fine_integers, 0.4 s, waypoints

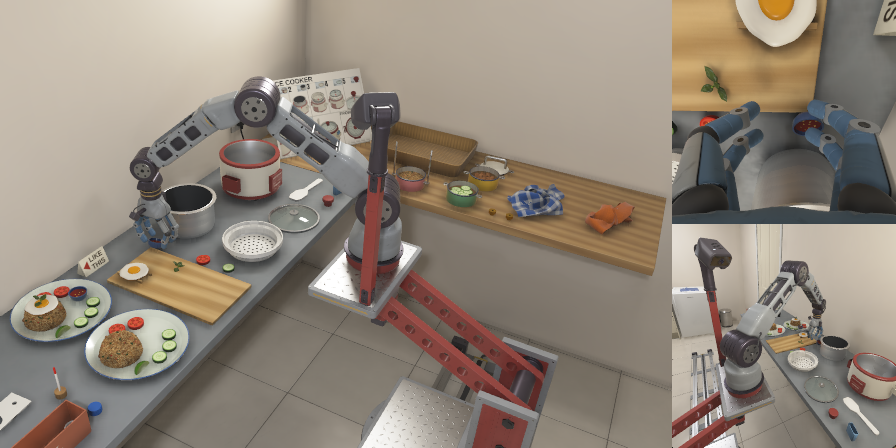R 862 257 66, -1 -2 -100, 100 5 -1, 53, tips 18 -34 147, 18 34 146, -18 34 146, -18 -34 146. Base. Camera -320 1442 1183, 37 -75 -55, -88 -47 4
86192,25705,6628,21586,22730,-228,5251,1833,-3412,14669,1842,3439,14648,-1842,3379,14634,-1842,-3405,14641,0,0,0

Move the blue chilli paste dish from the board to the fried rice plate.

90072,21145,6288,21951,22518,36,5272,1833,-3431,14671,1842,3407,14645,-1842,3366,14642,-1842,-3382,14650,1,-1,0
